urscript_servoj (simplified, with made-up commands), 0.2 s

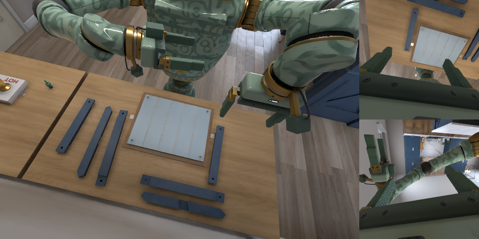R joints 97 34 -76 96 -36 54 -90, 420 43 522, -25 96 -12, -93 -27 -25, 110. L joints 129 29 -108 71 161 -123 82, 520 209 451, 0 0 -100, 0 -100 0, 110. Torso joints 414. Base. Camera 748 46 794, -46 0 -89, -19 98 10
right: servoj([1.6930, 0.5859, -1.3196, 1.6729, -0.6232, 0.9459, -1.5666])
right: rq_move(0)
left: servoj([2.2432, 0.5059, -1.8911, 1.2431, 2.8096, -2.1493, 1.4397])
left: rq_move(0)
set_torso([0.414])
set_base([0.000, 0.000, 0.0000])

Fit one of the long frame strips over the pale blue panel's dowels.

right: servoj([1.5163, 0.5915, -1.1821, 1.6836, -0.3103, 0.6275, -1.2439])
left: servoj([2.2417, 0.5050, -1.8914, 1.2414, 2.8100, -2.1496, 1.4392])
